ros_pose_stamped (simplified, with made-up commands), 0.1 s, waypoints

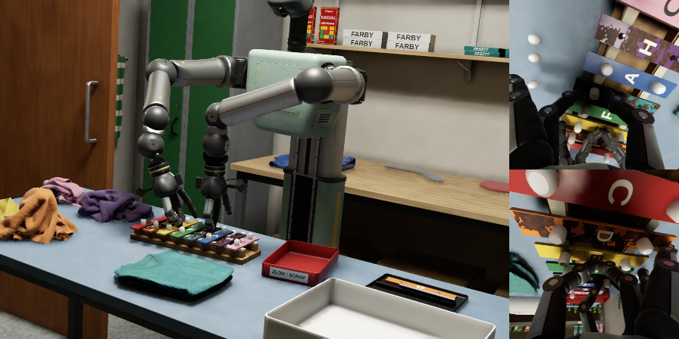R 567 44 860, -20 37 -91, -87 -49 -1, 0, tips 0 -6 141, 23 94 136, 0 3 144, -23 78 145. L 502 113 863, -4 -2 -100, 87 49 -4, 23, tips 0 21 145, 23 -101 131, 0 -20 147, -23 -102 129. Base. Camera 1764 1395 1380, -73 -66 -19, -68 73 8
right_pose: {position: {x: 0.5673, y: 0.0444, z: 0.8603}, orientation: {x: -0.844, y: 0.491, z: 0.183, w: 0.115}}
right_gripper: {position: 0.0000}
right_thumb: {thumb_x: 0.0000, thumb_y: -0.0059, thumb_z: 0.1415}
right_index: {index_x: 0.0230, index_y: 0.0941, index_z: 0.1364}
right_middle: {middle_x: 0.0000, middle_y: 0.0035, middle_z: 0.1443}
right_ring: {ring_x: -0.0230, ring_y: 0.0779, ring_z: 0.1451}
left_pose: {position: {x: 0.5016, y: 0.1125, z: 0.8632}, orientation: {x: -0.503, y: -0.864, z: 0.016, w: 0.011}}
left_gripper: {position: 0.0232}
left_thumb: {thumb_x: 0.0000, thumb_y: 0.0206, thumb_z: 0.1445}
left_index: {index_x: 0.0230, index_y: -0.1008, index_z: 0.1309}
left_middle: {middle_x: 0.0000, middle_y: -0.0202, middle_z: 0.1469}
left_ring: {ring_x: -0.0230, ring_y: -0.1022, ring_z: 0.1291}
base: {forward: 0.0000, left: 0.0000, turn_left: 0.000}

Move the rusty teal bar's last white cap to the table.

right_pose: {position: {x: 0.5623, y: 0.0422, z: 0.8418}, orientation: {x: -0.840, y: 0.497, z: 0.189, w: 0.108}}
right_thumb: {thumb_x: 0.0000, thumb_y: 0.0280, thumb_z: 0.1155}
right_index: {index_x: 0.0230, index_y: 0.0893, index_z: 0.1397}
right_middle: {middle_x: 0.0000, middle_y: -0.0475, middle_z: 0.0924}
right_ring: {ring_x: -0.0230, ring_y: 0.0787, ring_z: 0.1446}
left_pose: {position: {x: 0.5019, y: 0.1123, z: 0.8598}, orientation: {x: -0.504, y: -0.864, z: 0.022, w: 0.011}}
left_gripper: {position: 0.0139}
left_thumb: {thumb_x: 0.0000, thumb_y: 0.0167, thumb_z: 0.1455}
left_index: {index_x: 0.0230, index_y: -0.1017, index_z: 0.1303}
left_middle: {middle_x: 0.0000, middle_y: -0.0143, middle_z: 0.1469}
left_ring: {ring_x: -0.0230, ring_y: -0.1010, ring_z: 0.1304}
base: {forward: -0.0003, left: 0.0007, turn_left: 0.000}
